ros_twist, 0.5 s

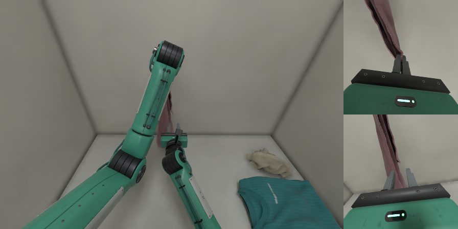R 692 -9 1167, 100 0 -1, 0 -100 0, 32. L 796 39 1411, 87 15 -48, 11 87 48, 3. Base. Head 0 35. Camera 144 0 1628, 81 0 -58, 0 -100 0

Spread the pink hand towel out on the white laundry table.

right_twist: {linear: {x: 0.000, y: 0.000, z: 0.000}, angular: {x: 0.00, y: 0.00, z: 0.00}}
right_gripper: {position: 0.032}
left_twist: {linear: {x: 0.000, y: 0.000, z: 0.000}, angular: {x: 0.00, y: 0.00, z: 0.00}}
left_gripper: {position: 0.000}
cmd_vel: {linear: {x: 0.000, y: 0.000}, angular: {z: 0.000}}
head: {pan: 0.00, tilt: 0.00}
